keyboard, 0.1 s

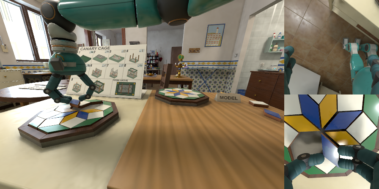R -218 113 311, -1 100 0, -93 -1 -36, 20, tips 0 -20 130, 12 17 131, -12 17 130. L -401 -114 -21, 0 100 0, 95 0 32, 126, tips 0 75 145, 12 -74 147, -12 -74 147. Base. Head -19 16. Camera 154, 0 27 96, 100 0 0

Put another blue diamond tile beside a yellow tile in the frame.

R> x15
